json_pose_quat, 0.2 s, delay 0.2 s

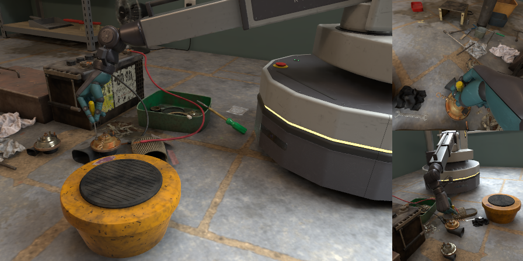R 768 -200 130, -17 51 -84, 89 -28 -35, 0, tips 18 51 120, 27 60 122, 5 32 112, -8 29 64, -17 31 57. Camera 793 685 517, -31 -84 -45, -94 34 3
{"arm": {"position": [0.768, -0.200, 0.130], "rotation": [0.270, -0.797, -0.536, -0.073], "gripper": 0.000, "thumb": [0.018, 0.051, 0.120], "index": [0.027, 0.060, 0.122], "middle": [0.005, 0.032, 0.112], "ring": [-0.008, 0.029, 0.064], "little": [-0.017, 0.031, 0.057]}}

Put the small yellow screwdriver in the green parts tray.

{"arm": {"position": [0.769, -0.200, 0.129], "rotation": [0.267, -0.815, -0.507, -0.083], "thumb": [0.017, 0.058, 0.117], "index": [0.023, 0.047, 0.119], "middle": [0.005, 0.043, 0.120], "ring": [-0.008, 0.029, 0.063], "little": [-0.016, 0.031, 0.057]}}
